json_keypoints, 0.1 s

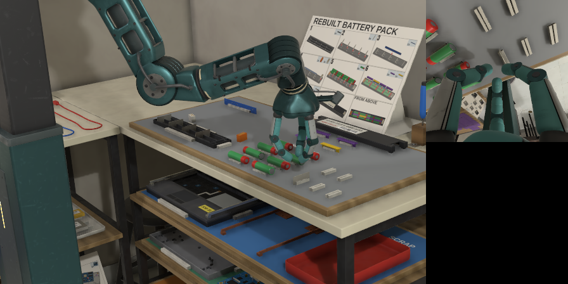R 395 -267 76, 0 1 -100, -86 -51 -1, 18, tips 0 -17 152, 15 9 152, -15 9 152. Base. Camera -549 -1343 594, 53 79 -32, 81 -58 -6
{"arm": {"points": [395.1, -268.7, 196.4, 411.3, -257.3, 76.5, 378.3, -276.7, 76.3], "thumb": [0.0, -17.3, 152.4], "index": [15.3, 8.8, 152.2], "middle": [-15.0, 8.6, 152.5]}, "base": [0.0, 0.0, 0.000]}

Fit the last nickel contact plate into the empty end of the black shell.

{"arm": {"points": [394.2, -278.0, 184.0, 410.7, -268.6, 64.0, 377.2, -287.2, 64.1], "thumb": [0.0, -17.6, 152.5], "index": [15.2, 9.2, 152.2], "middle": [-14.8, 8.2, 152.6]}}
